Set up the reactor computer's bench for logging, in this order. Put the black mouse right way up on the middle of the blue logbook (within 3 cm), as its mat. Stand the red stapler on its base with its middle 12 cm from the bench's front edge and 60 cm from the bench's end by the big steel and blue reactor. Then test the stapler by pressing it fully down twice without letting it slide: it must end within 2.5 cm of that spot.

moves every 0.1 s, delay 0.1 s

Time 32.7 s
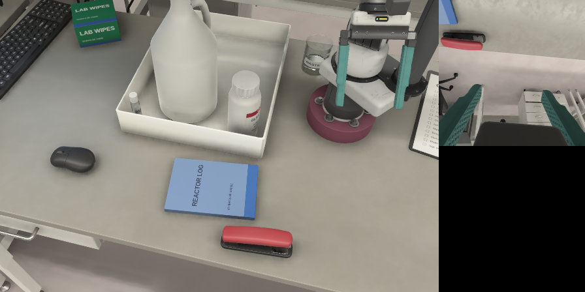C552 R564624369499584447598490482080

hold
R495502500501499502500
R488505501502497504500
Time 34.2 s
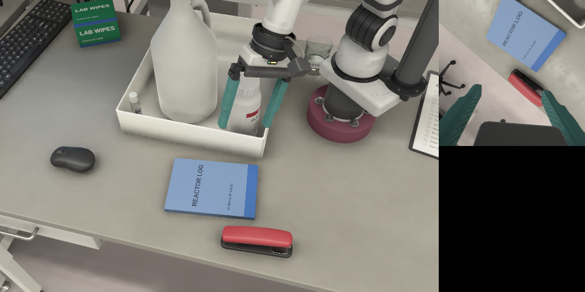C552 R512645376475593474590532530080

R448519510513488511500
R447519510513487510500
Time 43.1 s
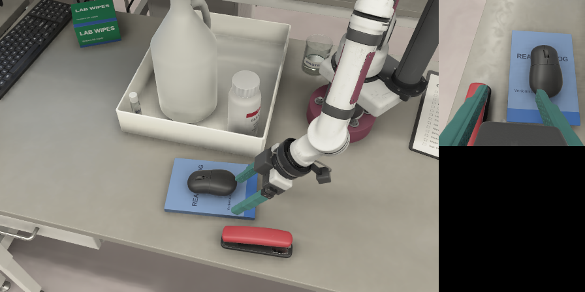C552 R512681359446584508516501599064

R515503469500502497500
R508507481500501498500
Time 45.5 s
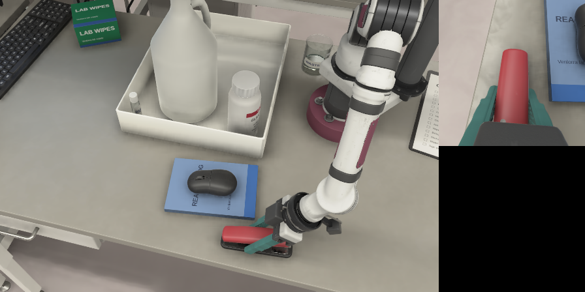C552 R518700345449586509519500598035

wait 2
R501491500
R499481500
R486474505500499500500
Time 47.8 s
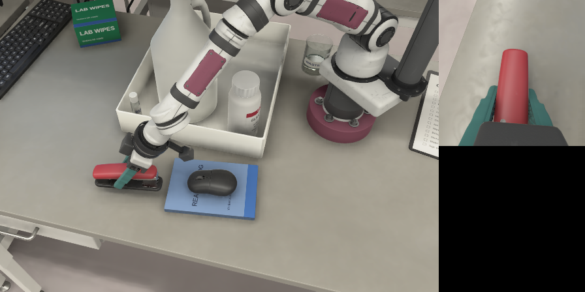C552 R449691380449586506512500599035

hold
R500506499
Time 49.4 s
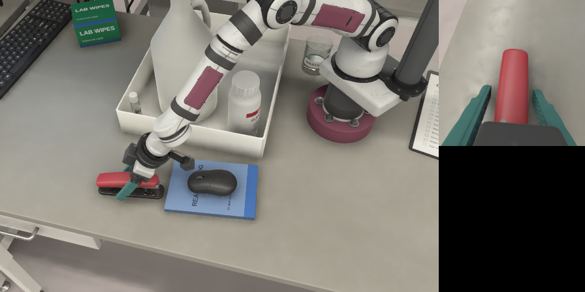C552 R449700380449586506512500599054

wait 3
R501492500
R503483500
R508474499
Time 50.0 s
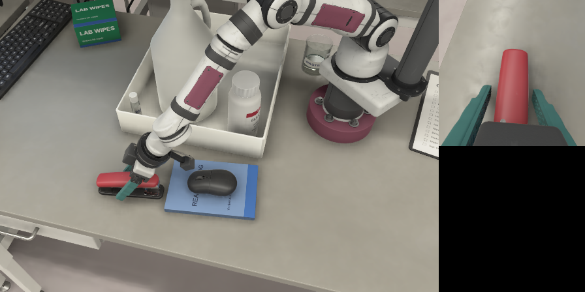C552 R449699380449586506512500599054

R513470499500500500460
R520473498500500500460
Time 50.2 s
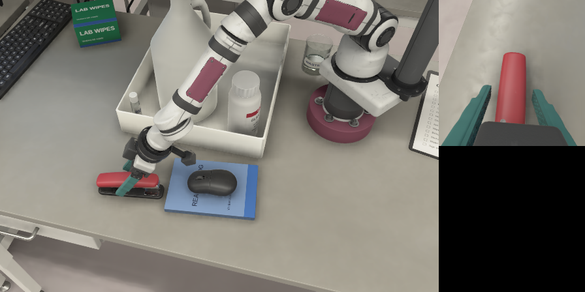C552 R450693380449586506511500599054

R526481498500500500460
R526491498500500499460
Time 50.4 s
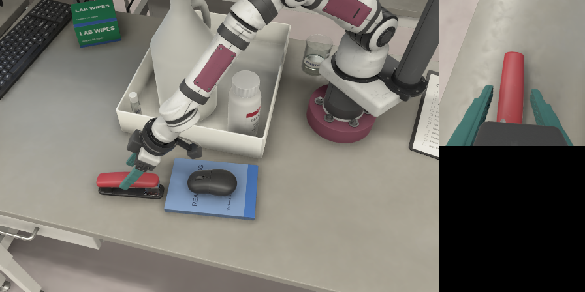C552 R454687380448585506511500599042

R521499499500500499472
R512502499
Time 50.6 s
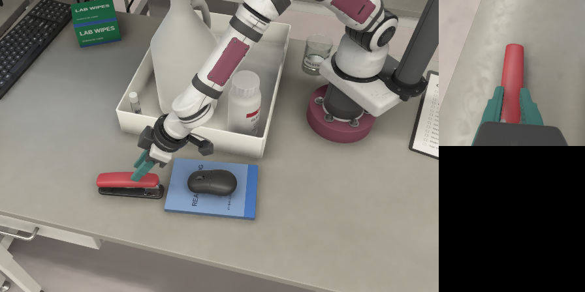C552 R460685379448586506511500599014

hold
hold
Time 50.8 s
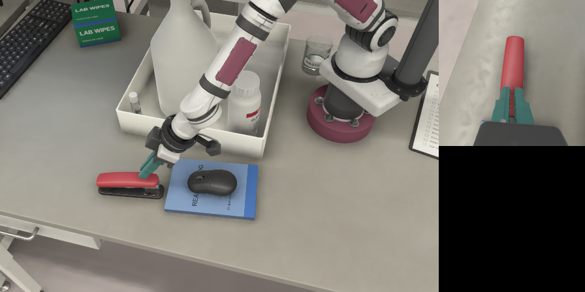C552 R462685379449586506511500599000

hold
hold
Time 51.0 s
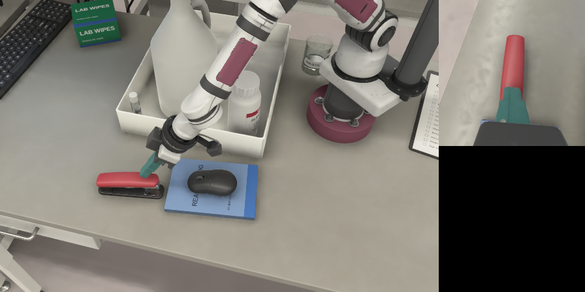C552 R463685379449586506511500599000

hold
R500507500
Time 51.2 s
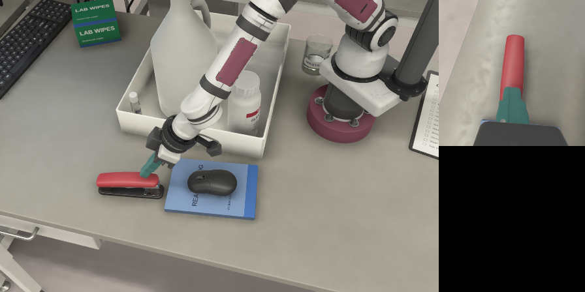C552 R463685379449586506511500599000

R499514500
R500516500
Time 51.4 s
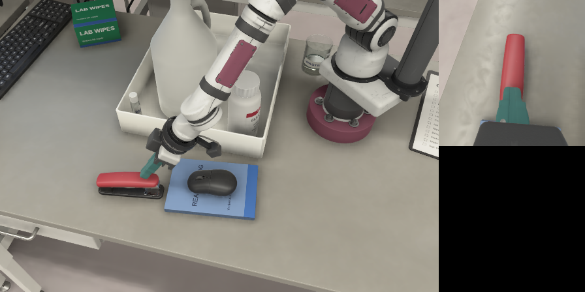C552 R463687379449586506511500599000

R501514500
R501513500
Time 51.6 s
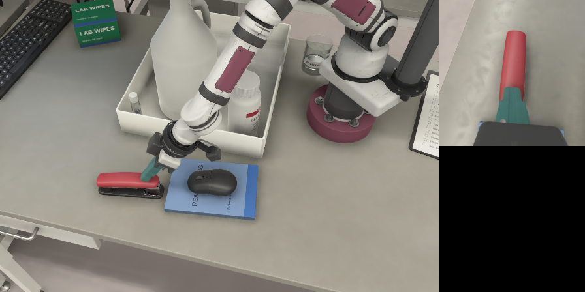C552 R462690379449586506511500599000

R500513500
R500512500
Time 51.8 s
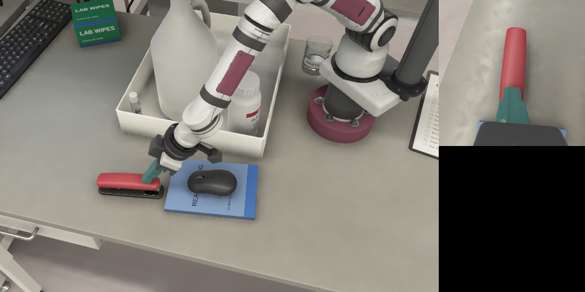C552 R463691379449586506511500599000

R499511500
R499511500
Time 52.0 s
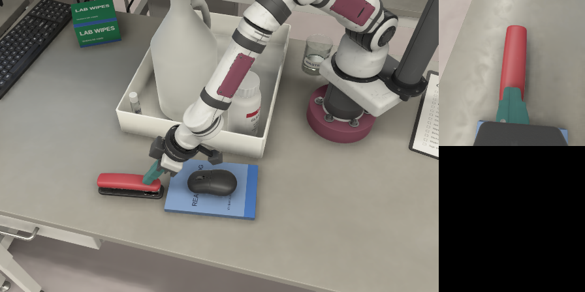C552 R463693379449586506511500599000

R499510500
R499510500
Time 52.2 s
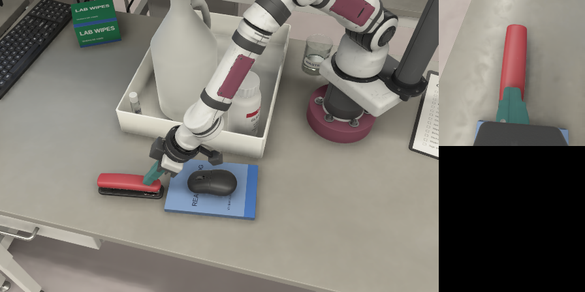C552 R463693379448585506511500599000

hold
hold
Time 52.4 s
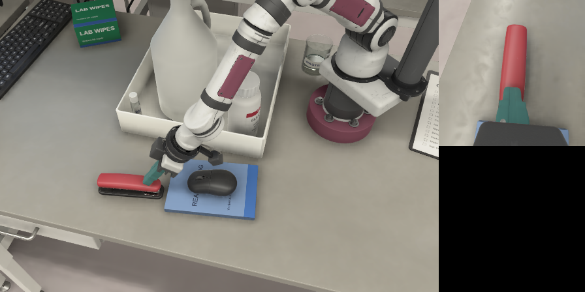C552 R463693379448585506511500599000

R498502500
R498494500
R497487500
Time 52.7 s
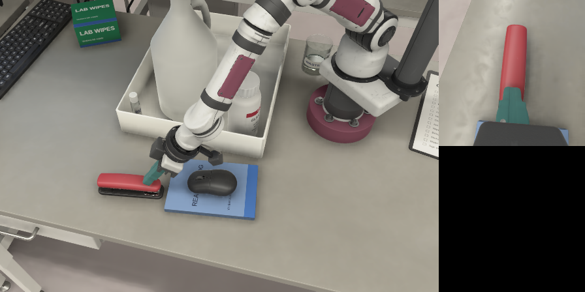C552 R463692379448585506511500599000

R498485500
R499489500
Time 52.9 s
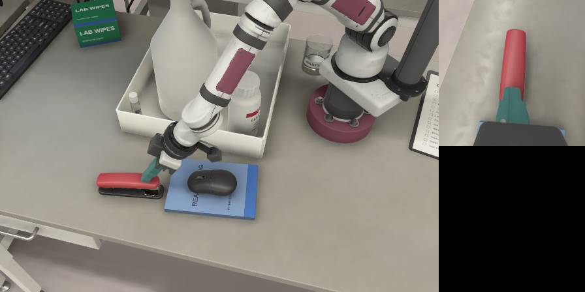C552 R462689379449586506511500599000

hold
R500504500
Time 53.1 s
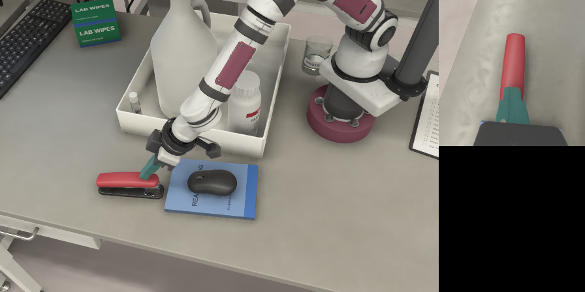C552 R462687379449586506511500599000

R501511500
R501513500
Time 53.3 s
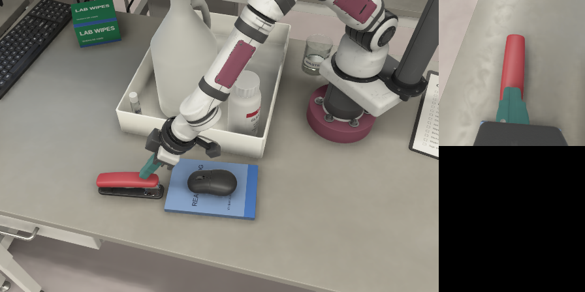C552 R462687379449586506511500599000

R501513500
R501513500
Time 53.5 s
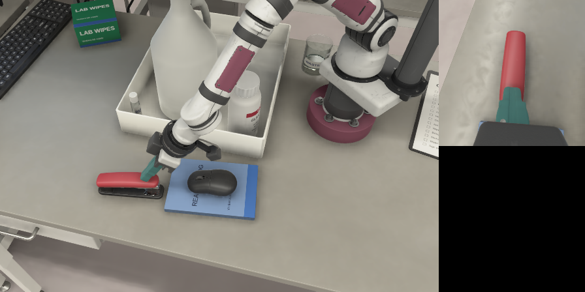C552 R462689379449586506511500599000

R500513500
R499512500
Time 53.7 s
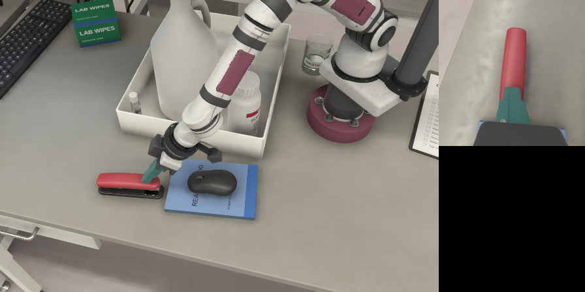C552 R463691379449586506511500599000

R499511500
R499510500
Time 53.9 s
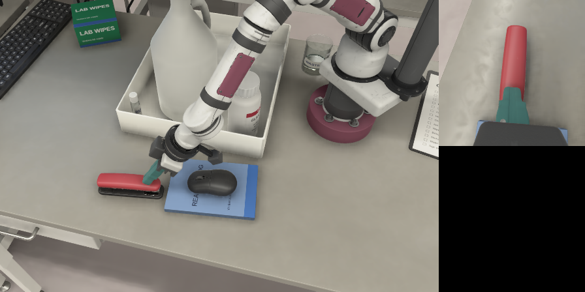C552 R463692379449586506511500599000

R498510500
R498510500
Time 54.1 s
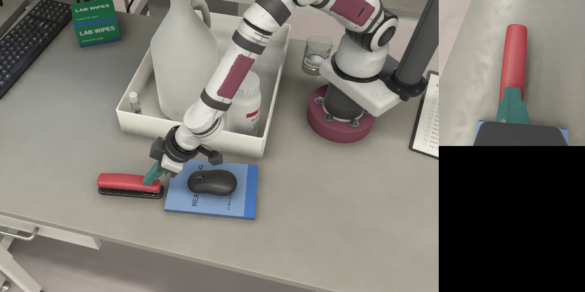C552 R463693379449586506511500599000

hold
hold
R498501500
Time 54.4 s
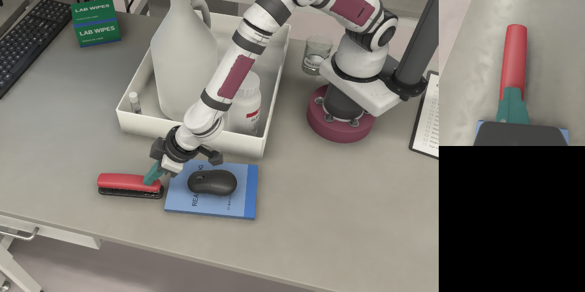C552 R463693379448585506511500599000

R498490500
R500474500
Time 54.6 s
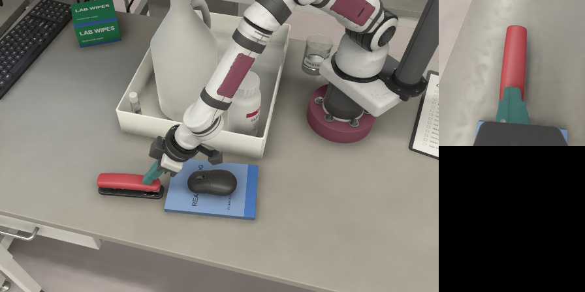C552 R463691379449586506511500599000

R504462500500500500540
R511455499500500500540
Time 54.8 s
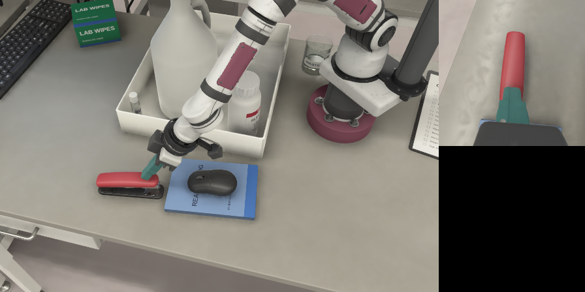C552 R463685379449586506511500599000

R518457498500500500540
R519467498500500500540
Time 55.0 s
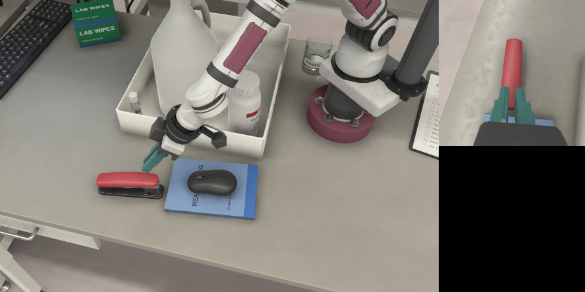C552 R466676378449586506511500599014

R515479499500500499540
R508490499500500499540
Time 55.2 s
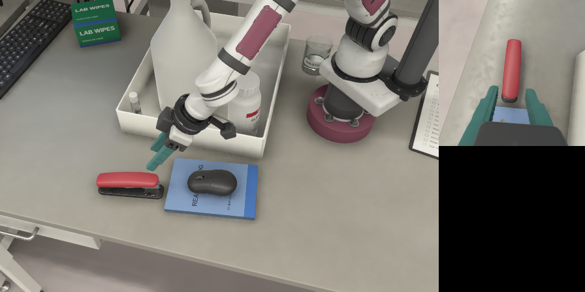C552 R470670378448585506511500599043

R503496499500500500530
hold
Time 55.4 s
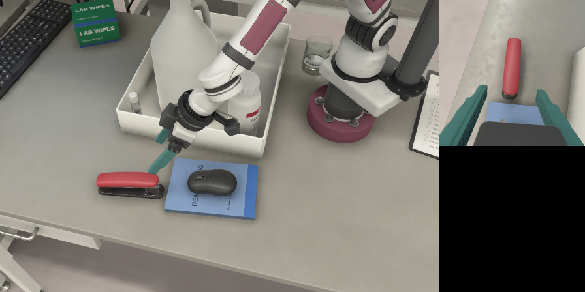C552 R471668378449586506511500599072

R500500500
hold
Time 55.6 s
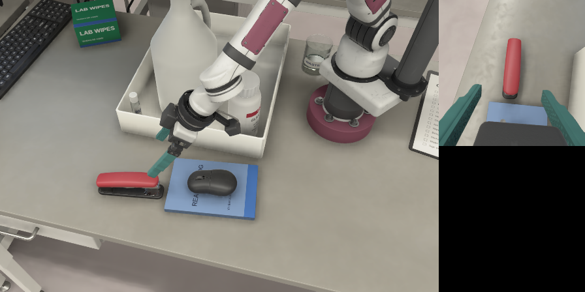C552 R471668378449586506511500599080

hold
hold
